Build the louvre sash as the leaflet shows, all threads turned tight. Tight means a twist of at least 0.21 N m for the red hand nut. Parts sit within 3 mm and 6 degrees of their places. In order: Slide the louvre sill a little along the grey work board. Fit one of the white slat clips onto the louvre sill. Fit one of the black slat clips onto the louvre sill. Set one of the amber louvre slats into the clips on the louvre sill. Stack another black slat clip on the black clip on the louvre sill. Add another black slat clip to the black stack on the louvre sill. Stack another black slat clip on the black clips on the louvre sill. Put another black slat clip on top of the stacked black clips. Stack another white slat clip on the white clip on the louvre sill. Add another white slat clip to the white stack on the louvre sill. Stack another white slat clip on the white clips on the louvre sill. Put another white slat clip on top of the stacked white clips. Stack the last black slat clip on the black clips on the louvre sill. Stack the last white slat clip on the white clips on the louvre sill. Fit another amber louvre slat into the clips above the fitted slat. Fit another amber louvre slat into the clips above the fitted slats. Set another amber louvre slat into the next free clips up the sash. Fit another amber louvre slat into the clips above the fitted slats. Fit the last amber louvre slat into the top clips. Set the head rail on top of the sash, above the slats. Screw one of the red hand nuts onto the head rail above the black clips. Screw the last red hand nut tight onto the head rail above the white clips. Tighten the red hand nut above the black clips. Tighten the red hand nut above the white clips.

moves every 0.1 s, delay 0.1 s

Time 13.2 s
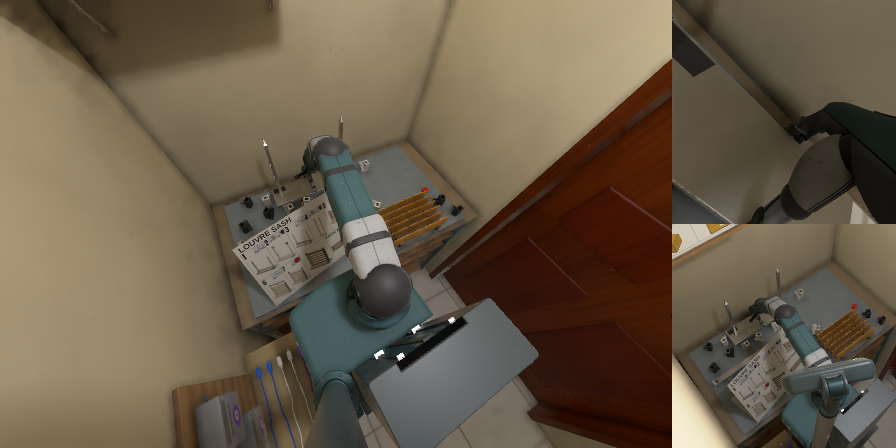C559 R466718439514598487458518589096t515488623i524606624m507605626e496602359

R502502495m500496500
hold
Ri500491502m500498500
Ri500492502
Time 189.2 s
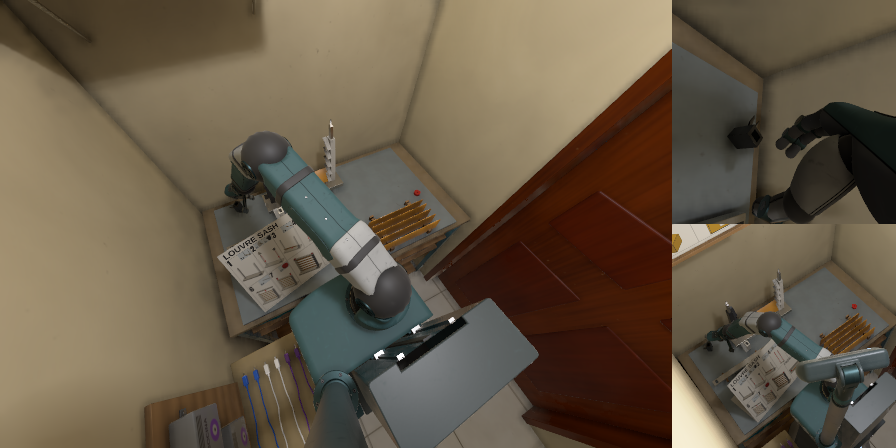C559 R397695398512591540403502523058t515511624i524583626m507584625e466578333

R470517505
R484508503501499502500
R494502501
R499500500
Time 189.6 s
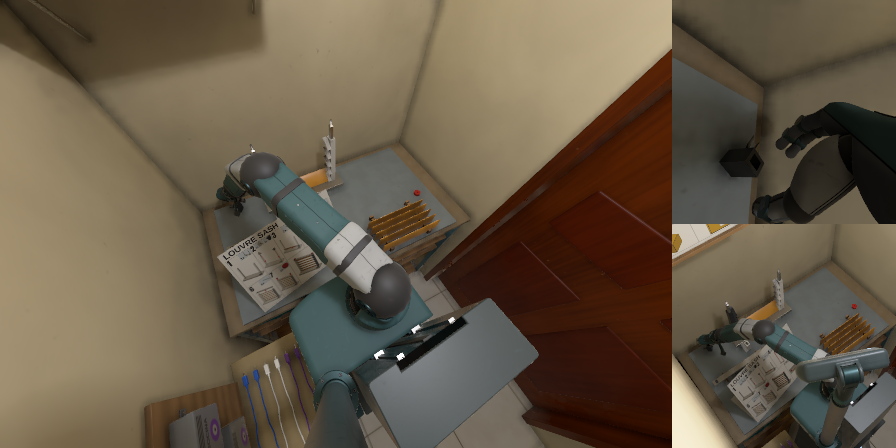C559 R387701400508591541402500521058t515511624i524583626m507584625e460591333

hold
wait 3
R500499501
hold
hold
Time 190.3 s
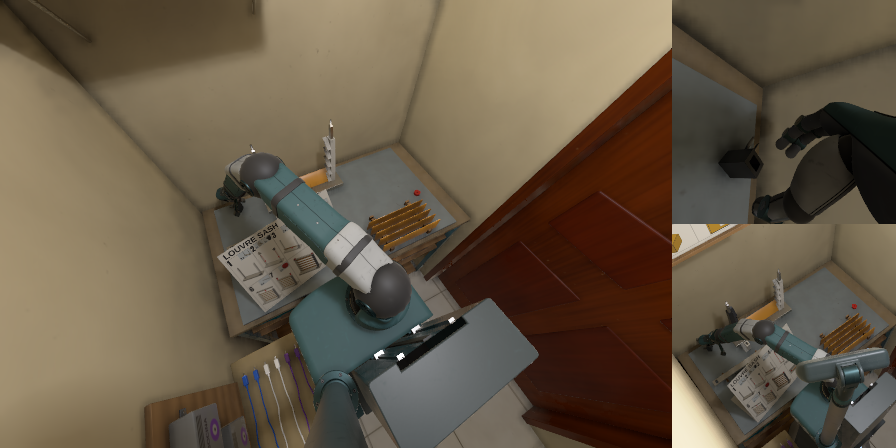C559 R386701400508591541402499521058t515511624i524583626m507584625e460591334

hold
R493510500500499500500
R487520499500498500500
R484526500500498499500
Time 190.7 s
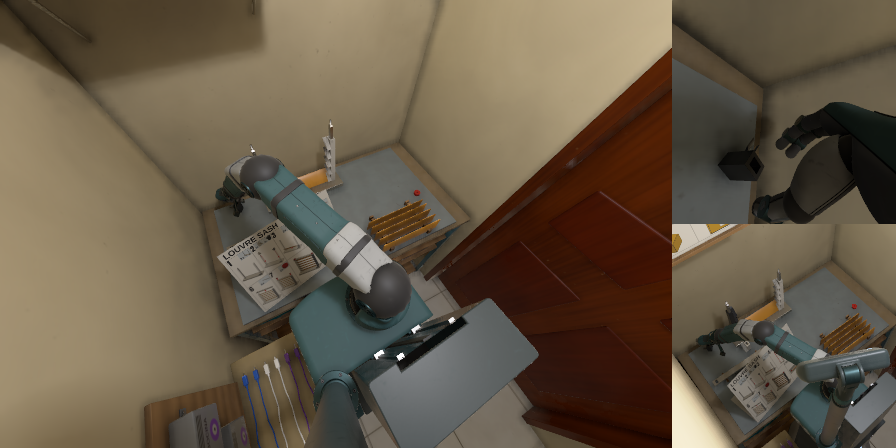C559 R384703400508591541402500520058t515511624i524583626m507584625e459593334

R485526501500498500500
R490523503
R495520504
R499516506500501500500
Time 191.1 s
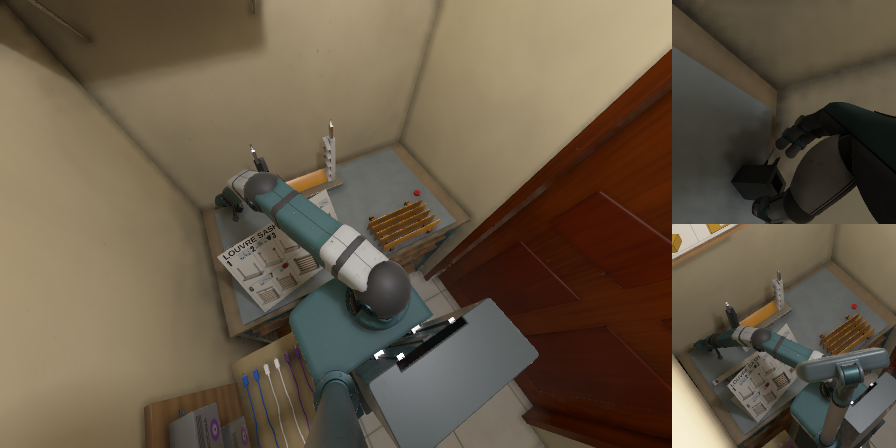C559 R380713401508591542402500518058t515511624i524583626m507584625e457606334

R500514506t500507500i500494500m500494500
R501509505t500513500i500488500m500488500
R501505502i500488500m500488500
Rt501502500i500499500m500499500
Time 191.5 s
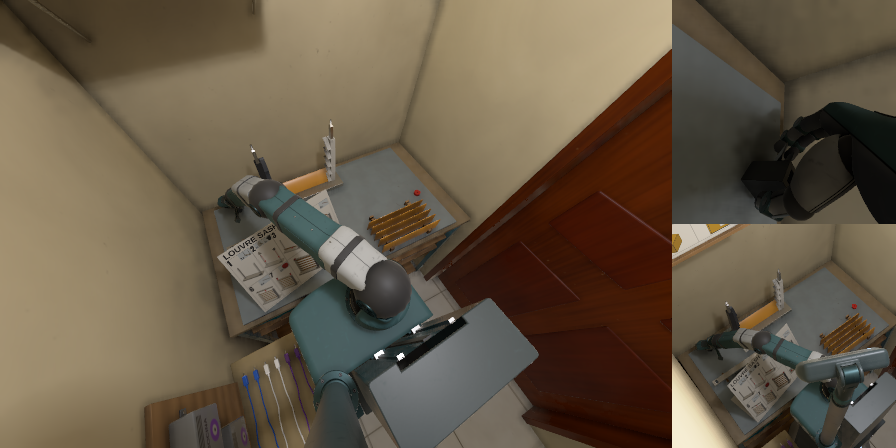C559 R380718403508591541402500519042t515519624i524576626m507576626e457614335

Rt501505499i500499499m500498499
Rt501511498i499496499m500496498
Rt501513498i499493499m499493498
R501499500t501512498
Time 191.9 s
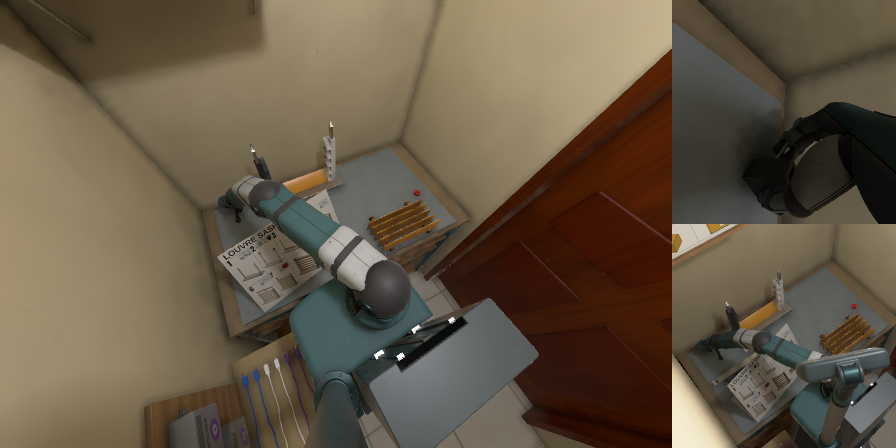C559 R380719403508591542402500519037t515522624i524574625m507574625e457614335

R504491498t501512498i499493499m500493499
R509483494
R522483485
R536490477500501500500
